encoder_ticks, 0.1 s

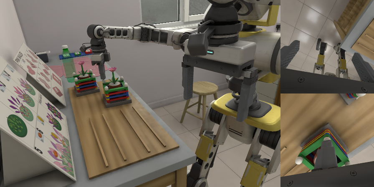R joints -3 91 14 96 -88 101 52, 354 -510 1013, 0 0 -100, -72 -69 0, 0. L joints 130 30 -109 87 -57 95 -128, 447 140 1152, 0 0 -100, 0 -100 0, 110. Torso joints 405. Base. Camera 770 339 1355, -54 -72 -43, -78 62 -7
2014,3080,2208,3139,1044,3195,2643,0,3523,2393,813,3036,1403,3131,597,110,405,0,0,2048

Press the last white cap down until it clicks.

2014,3077,2208,3140,1041,3194,2643,0,3523,2393,813,3036,1403,3131,597,110,405,0,0,2048
